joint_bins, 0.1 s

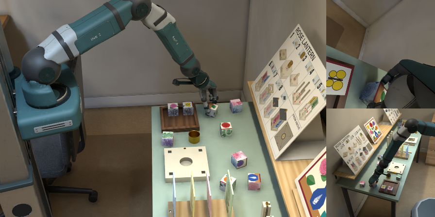R joints -13 64 88 -4 -34, 660 134 35, 8 -33 -94, 75 64 -16, 23, tips 14 20 125, 15 72 125, 6 44 68. Torso joints 752. Base. Camera 107 -1202 1129, 20 77 -60, 96 -29 -4

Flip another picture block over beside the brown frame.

128 128 132 121 129 23 128 128 128 128 128 128 128 128 128 128 128 128 128
